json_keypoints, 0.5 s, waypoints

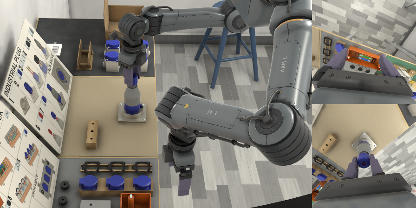R 327 -201 165, 0 0 -100, -70 -72 0, 36. L 290 290 212, 0 0 -100, 0 100 0, 94. Base. Camera 573 1152 1271, -18 -73 -66, -98 21 3
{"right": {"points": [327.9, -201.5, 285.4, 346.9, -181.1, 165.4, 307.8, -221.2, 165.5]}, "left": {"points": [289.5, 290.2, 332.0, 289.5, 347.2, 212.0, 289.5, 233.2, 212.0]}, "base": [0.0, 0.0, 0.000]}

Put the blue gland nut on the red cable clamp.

{"right": {"points": [327.1, -200.8, 275.4, 343.4, -184.6, 155.4, 311.3, -217.6, 155.4]}, "left": {"points": [289.0, 290.3, 333.3, 289.0, 347.3, 213.3, 288.9, 233.3, 213.3]}, "base": [0.0, -0.2, 0.000]}
